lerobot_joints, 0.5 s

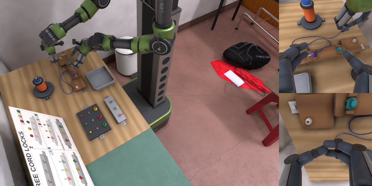R joints -7 0 81 -41 -83 -74, 478 -247 56, 12 -1 -99, 2 100 0, 0, tips 0 -3 129, 12 4 130, -12 4 131. L joints -54 -12 91 27 -24 87, 383 -130 109, 71 -22 -67, -34 -94 -4, 80, tips 0 49 145, 12 -48 146, -12 -48 146. Torso joints 799. Base. Camera 567 781 1018, -33 -45 -83, -81 58 0
{"right_j1.pos": -7.1, "right_j2.pos": 0.4, "right_j3.pos": 81.1, "right_j4.pos": -41.1, "right_j5.pos": -83.4, "right_j6.pos": -73.6, "right_grip.pos": 0, "right_thumb_x.pos": 0.0, "right_thumb_y.pos": -3.5, "right_thumb_z.pos": 128.6, "right_index_x.pos": 11.5, "right_index_y.pos": 4.0, "right_index_z.pos": 129.9, "right_middle_x.pos": -11.5, "right_middle_y.pos": 4.1, "right_middle_z.pos": 130.9, "left_j1.pos": -54.4, "left_j2.pos": -11.9, "left_j3.pos": 90.6, "left_j4.pos": 26.7, "left_j5.pos": -24.5, "left_j6.pos": 86.6, "left_grip.pos": 63, "left_thumb_x.pos": 0.0, "left_thumb_y.pos": 48.9, "left_thumb_z.pos": 145.5, "left_index_x.pos": 11.5, "left_index_y.pos": -47.9, "left_index_z.pos": 146.4, "left_middle_x.pos": -11.5, "left_middle_y.pos": -48.4, "left_middle_z.pos": 146.4, "t1.pos": 799.1, "forward.pos": 0.0, "left.pos": 0.0, "turn_left.pos": 0.0}

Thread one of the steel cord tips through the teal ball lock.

{"right_j1.pos": -5.7, "right_j2.pos": -0.7, "right_j3.pos": 83.6, "right_j4.pos": -35.0, "right_j5.pos": -91.5, "right_j6.pos": -47.1, "right_grip.pos": 0, "right_thumb_x.pos": 0.0, "right_thumb_y.pos": -0.5, "right_thumb_z.pos": 126.5, "right_index_x.pos": 11.5, "right_index_y.pos": 1.8, "right_index_z.pos": 128.7, "right_middle_x.pos": -11.5, "right_middle_y.pos": 1.0, "right_middle_z.pos": 128.7, "left_j1.pos": -54.4, "left_j2.pos": -11.9, "left_j3.pos": 90.6, "left_j4.pos": 26.8, "left_j5.pos": -24.5, "left_j6.pos": 86.5, "left_grip.pos": 63, "left_thumb_x.pos": 0.0, "left_thumb_y.pos": 48.8, "left_thumb_z.pos": 145.6, "left_index_x.pos": 11.5, "left_index_y.pos": -48.4, "left_index_z.pos": 146.7, "left_middle_x.pos": -11.5, "left_middle_y.pos": -48.0, "left_middle_z.pos": 146.4, "t1.pos": 799.1, "forward.pos": 0.1, "left.pos": 0.1, "turn_left.pos": 0.0}
